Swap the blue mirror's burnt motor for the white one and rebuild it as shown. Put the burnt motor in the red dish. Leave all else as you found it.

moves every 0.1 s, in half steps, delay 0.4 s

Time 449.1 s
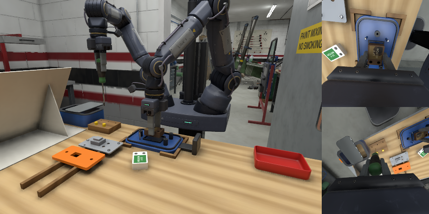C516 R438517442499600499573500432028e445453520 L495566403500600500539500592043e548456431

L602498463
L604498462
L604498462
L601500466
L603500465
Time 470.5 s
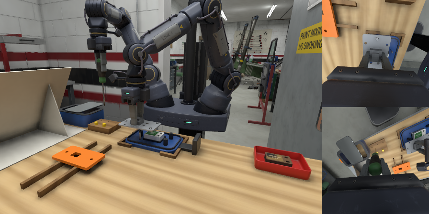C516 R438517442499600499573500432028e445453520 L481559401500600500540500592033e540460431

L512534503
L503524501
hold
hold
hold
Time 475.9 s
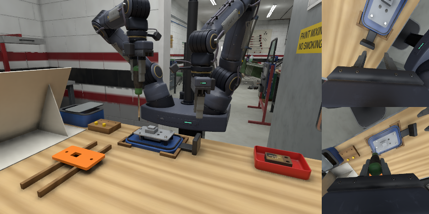C516 R481523410499600500573501432028e436467474 L535549395499600500502500600052e581446442

L579488485500480500500
L539494493
L507498501
L498498501499500498500
hold
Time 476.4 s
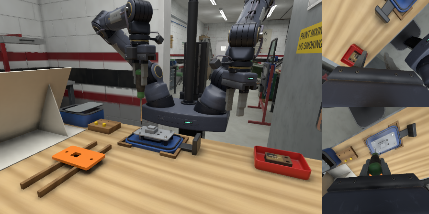C516 R482526409499600499573500432028e436468473 L563545389499600500476500597052e596447449

hold
hold
hold
hold
R498498501 L497500504
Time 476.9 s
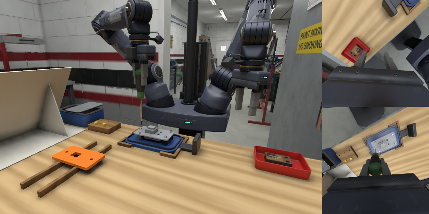C516 R482526409499600499573500432028e436468473 L568544388500600500472500596052e597447450

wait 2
L499498503
hold
R499500503500492500500
R497510504500458500500
R497518504500426500500
R497522504500442500500
R499518503500488500500
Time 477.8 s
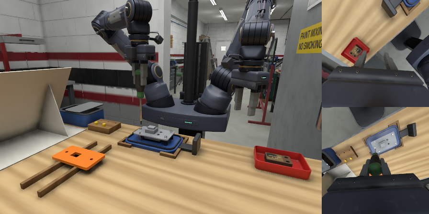C516 R482526409499600499573500432028e436468473 L567544388500600500472500596052e597447450

R501510502500546500500e504496500
R499504503500594500500e514482507
R499504503500616500500
R499504503501620502500
R501504502501620502500
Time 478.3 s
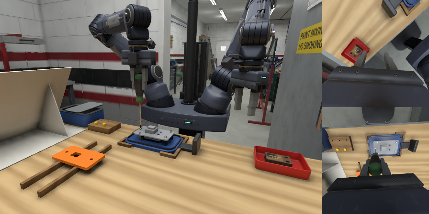C516 R481530409500600499593500462028e433471471 L567544388500600500472500596052e597447450

R499504503501622502500e524478509
R500504504500622500500
R500504504500622500500
R500504504501620502500
R499504503501618502500e520486504
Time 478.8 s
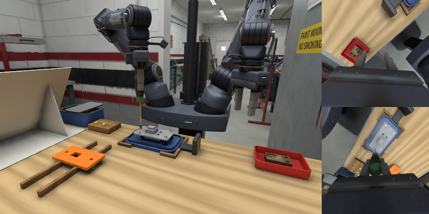C516 R481530409499600500520500402028e439464474 L567544388500600500472500596052e597446450

R499504503500622500500
R499504503500622500500
R499504503500624500500
R499504503500622500500
R499504503500618500500
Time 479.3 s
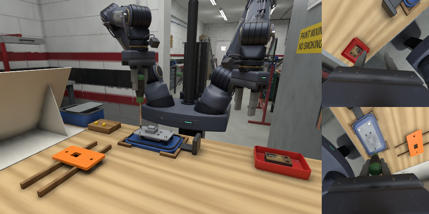C516 R481530409499600501422500438028e445459477 L567544388500600500472500596052e597447450

R499504503500622500500e518492505
R499504503500620500500
R499504503500620500500
R502504504500622500500
R502504504500620500500
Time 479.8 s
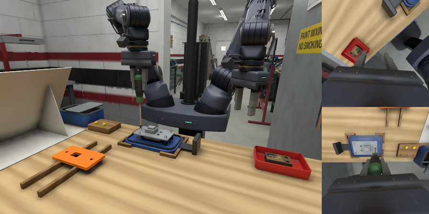C516 R481530409501600501410500543028e451455480 L567544388500600500472500596052e597447450

R499504503500620500500
R499504503500612500500
R499504503500570500500
R501504502500528500500
hold
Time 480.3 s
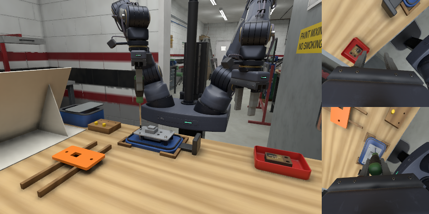C516 R481530409501600500498500600028e457452481 L567544388500600500472500596052e597447450

hold
hold
R499494503500490500500
R499484503500472500500
R500484504500438500500e482504500
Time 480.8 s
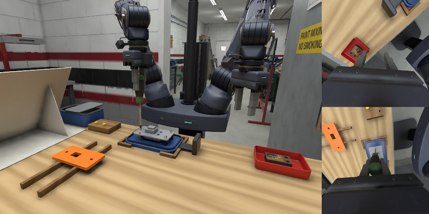C516 R481530409501600500549500587028e460451482 L567544388500600500472500596052e597447450

R500492504500404500500
R499498503499388498500
R501500502499384498500
R501498502500388500500
R501498502501384502500
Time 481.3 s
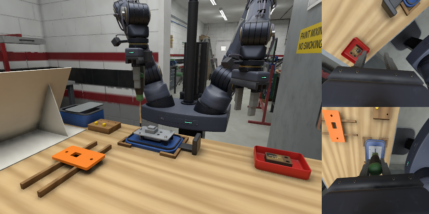C516 R481528409501600500518500598028e458451482 L567544388500600500472500596052e597447450

R499498503500384500500
R499500503500384500500e476516491
R499500503500384500500
R501500502500388500500
R502498504500388500500
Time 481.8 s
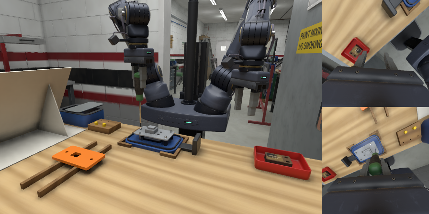C516 R481528409501600501422500563028e453453481 L567544388500600500472500596052e597447450

R500500504500386500500
R499500503500388500500
R501498502500386500500e474520488
R501498502500386500500
R498500501500384500500
